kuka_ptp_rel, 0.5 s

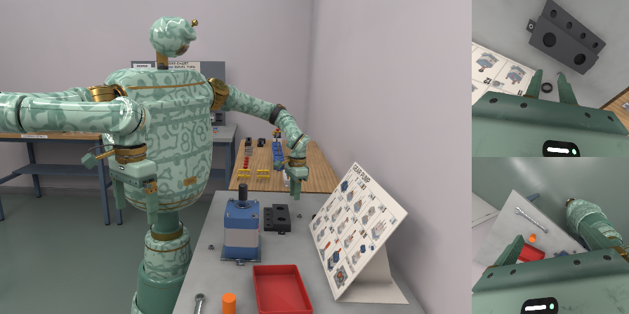R joints 117 77 -114 124 -119 105 -77, 352 -354 293, 1 0 -100, -100 0 -1, 110. L joints 51 63 -69 112 97 -98 -51, 379 320 122, 0 0 -100, -79 61 0, 31. Torso joints 465. Base. Camera 960 -741 621, -61 74 -28, 77 64 0

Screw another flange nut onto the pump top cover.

L: PTP_REL {A1 -7.30, A2 2.84, A3 0.32, A4 -9.34, A5 -6.37, A6 13.18, A7 7.94}
